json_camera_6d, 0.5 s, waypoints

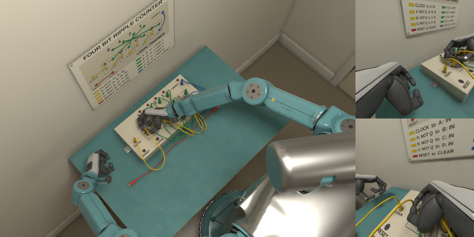R -137 51 1394, -47 81 36, -80 -56 21, 0, tips 18 37 106, 19 54 108, 6 44 63. L -265 170 1362, 50 6 86, 47 82 -33, 4, tips 18 -33 106, 18 -61 108, 6 -44 74. Base. Camera 1387, 0 -38 -93
{"right": {"position": [-0.137, 0.051, 1.394], "rotation": [-0.371, 0.187, -0.909, -0.803, -0.556, 0.213], "gripper": 0.000, "thumb": [0.018, 0.037, 0.106], "index": [0.019, 0.054, 0.108], "middle": [0.006, 0.044, 0.063]}, "left": {"position": [-0.265, 0.170, 1.362], "rotation": [0.725, -0.574, -0.380, 0.475, 0.817, -0.328], "gripper": 0.004, "thumb": [0.018, -0.033, 0.106], "index": [0.018, -0.061, 0.108], "middle": [0.006, -0.044, 0.074]}, "base": [0.000, 0.000, 0.000]}

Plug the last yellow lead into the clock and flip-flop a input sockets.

{"right": {"position": [-0.135, 0.052, 1.399], "rotation": [-0.378, 0.192, -0.905, -0.803, -0.554, 0.218], "gripper": 0.000, "thumb": [0.018, 0.043, 0.104], "index": [0.020, 0.047, 0.104], "middle": [0.006, 0.045, 0.063]}, "left": {"position": [-0.265, 0.169, 1.363], "rotation": [0.725, -0.574, -0.380, 0.475, 0.816, -0.329], "gripper": 0.004, "thumb": [0.018, -0.034, 0.106], "index": [0.018, -0.060, 0.108], "middle": [0.006, -0.043, 0.074]}, "base": [0.000, 0.000, 0.000]}
